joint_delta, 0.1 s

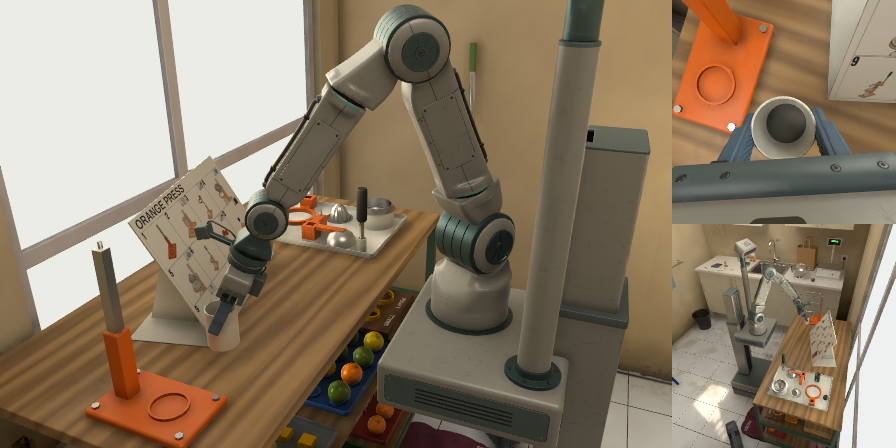R joints -57 19 -24 129 11 8 4, 456 254 120, 41 16 -90, 36 -93 -1, 57. Torso joints 490. Base. Camera -108 1010 702, 37 -84 -40, -92 -40 -1

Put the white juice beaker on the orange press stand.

R437537476451502525542493 B500500500
